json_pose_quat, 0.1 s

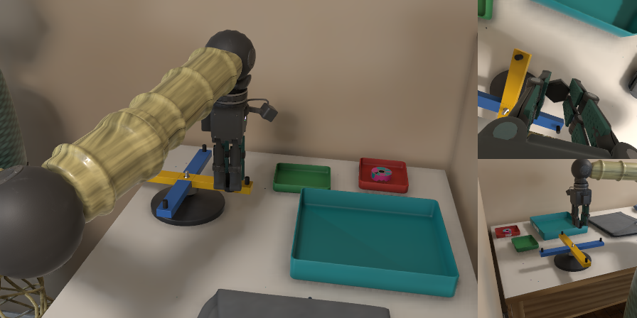R 612 -267 131, 0 1 -100, -33 -94 0, 32. Base. Camera 442 -1164 614, 18 88 -44, 98 -20 1
{"arm": {"position": [0.612, -0.267, 0.131], "rotation": [0.003, -0.986, 0.169, 0.001], "gripper": 0.032}, "base": [0.000, 0.000, 0.000]}

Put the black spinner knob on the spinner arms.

{"arm": {"position": [0.588, -0.222, 0.136], "rotation": [0.003, -0.998, 0.070, 0.001], "gripper": 0.022}}
